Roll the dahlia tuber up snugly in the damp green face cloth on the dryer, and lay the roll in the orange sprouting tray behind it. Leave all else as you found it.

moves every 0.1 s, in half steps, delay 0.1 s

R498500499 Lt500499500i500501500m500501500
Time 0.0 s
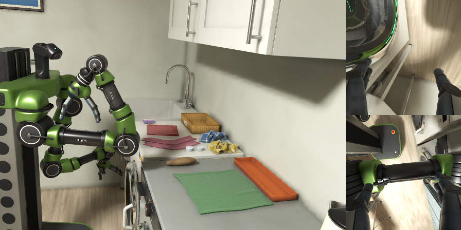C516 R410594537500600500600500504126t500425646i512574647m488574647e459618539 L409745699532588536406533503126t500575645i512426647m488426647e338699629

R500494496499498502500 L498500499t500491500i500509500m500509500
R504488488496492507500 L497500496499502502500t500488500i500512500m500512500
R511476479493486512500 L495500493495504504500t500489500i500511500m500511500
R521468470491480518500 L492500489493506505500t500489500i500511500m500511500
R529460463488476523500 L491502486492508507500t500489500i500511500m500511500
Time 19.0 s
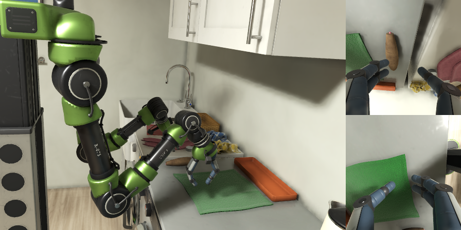C516 R534630488500600499401500483033t500474646i512525646m488525646e460628449 L508632577544589510476501597060t500539645i512462647m488462647e417631544

hold
hold
hold
hold
hold
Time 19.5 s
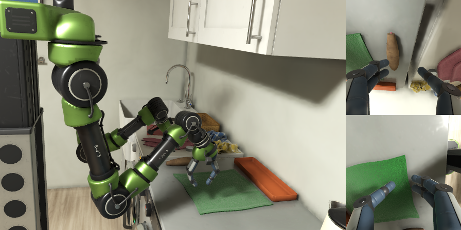C516 R535630487500600500401500483033t500474646i512525646m488525646e460628449 L508632576544589511476500597060t500539645i512462647m488462647e417631544

hold
hold
hold
hold
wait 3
B500501500
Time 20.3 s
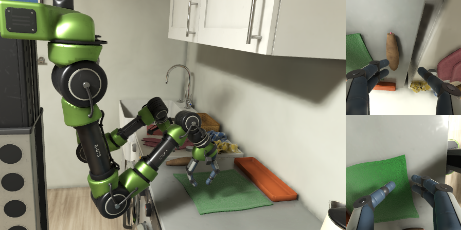C516 R534630487500600499401500483033t500474646i512525646m488525646e460628449 L508632576544589511476500597060t500539645i512462647m488462647e417631544

B499503499
B498505498
B498505499
B500499500
L508506486500498500500
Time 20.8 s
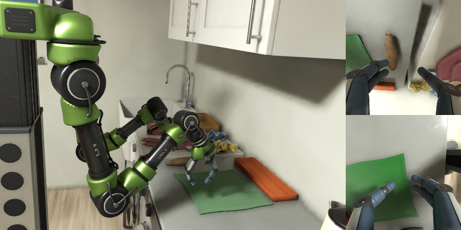C516 R533630489500600499401500483033t500474646i512525646m488525646e459628450 L507632578544589511476500597060t500539645i512462647m488462647e416631546

L522514467
L531520455501496498500
L530524457501494498500
L528534469
L527542483
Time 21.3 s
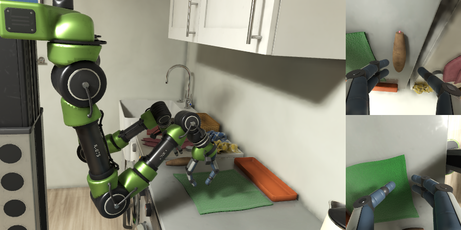C516 R534630488500600500401500483033t500474646i512525646m488525646e459628450 L512636571544589512473500596060t500539645i512462647m488462647e418631545

L528548495
L526552503
L522546505
L516538504
L512530504
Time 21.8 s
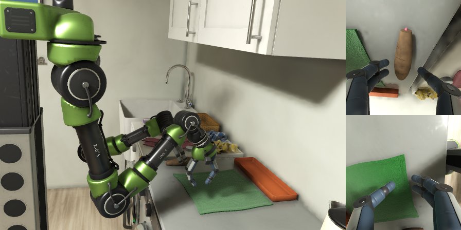C516 R534630488500600500401500483033t500474646i512525646m488525646e459628450 L518646570544589512473500596060t500539645i512462647m488462647e419630544

L510524503
L508518502
hold
hold
Lt500497500i500502500m500502500
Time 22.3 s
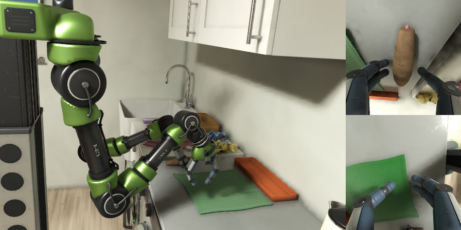C516 R534630488500600500401500483033t500474646i512525646m488525646e459628450 L520650571544589512473500596060t500539645i512462647m488462647e419630545

Lt500495500i500505500m500505500
Lt500495500
Lt500495500i500505500m500505500
Lt500495500i500505500m500505500
Lt500495500i500505500m500505500
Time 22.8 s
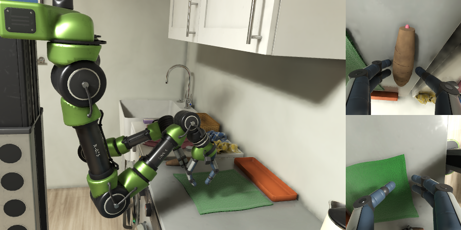C516 R534630488500600500401500483033t500474646i512525646m488525646e459628450 L520650571544589512473500596049t500533645i512467647m488467647e419630545

Lt500495500i500505500m500505500
Lt500495500i500505500m500505500
Lt500495500i500505500m500505500
Lt500495500i500505500m500505500
Lt500497499i500502499m500503499
Lt500493497i500505498m500505498
Lt500489496i500508497m500508497
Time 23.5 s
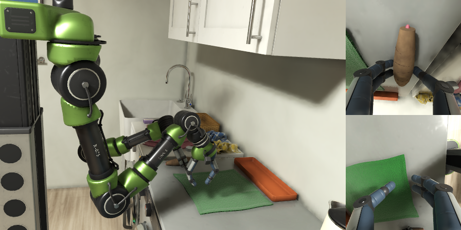C516 R534630488500600500401500483033t500474646i512525646m488525646e459628450 L520650570544589512473500596037t500527646i512473647m488473647e419630544

hold
Li500509498m500509498
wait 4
L496496498
hold
L496496500
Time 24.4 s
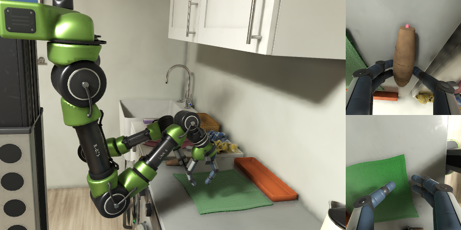C516 R534630488500600500401500483033t500474646i512525646m488525646e459628450 L520650571544589512473500596035t500526645i512474646m488473646e419630545

L497496501
hold
hold
L499470497
L502444492500504500500
L510436476500518500500
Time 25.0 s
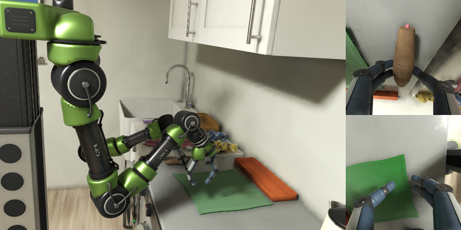C516 R534630488500600499401500483033t500474646i512525646m488525646e459628450 L520647571544589512473500596035t500526645i512474646m488473646e420630545

L519448456500538500500
L529468434500558500500
L537482418500572500500
L542492409500580500500
L545496404500582500500
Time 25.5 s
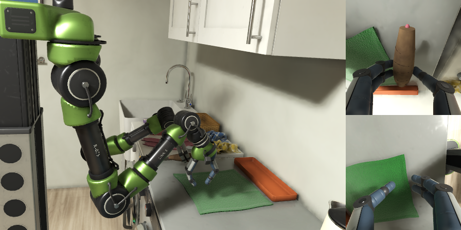C516 R534630488500600499401500483033t500474646i512525646m488525646e459628450 L525640559545589498505500600035t500526645i512474646m488473646e423630544

L546498405499584497500
L547498403499584497500
L547498403499584497500
L548498401498584499500
L548498401498584499500
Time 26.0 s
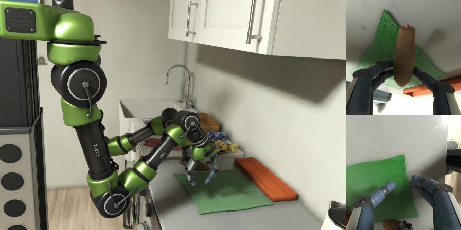C516 R534630488500600499401500483033t500474646i512525646m488525646e459628450 L535640539536589474559500581035t500526645i512474646m488473646e426630544

L548498401498584499500
L547498403499584497500
L545502408499582497500
L535514426498564499500
L526526448498544499500
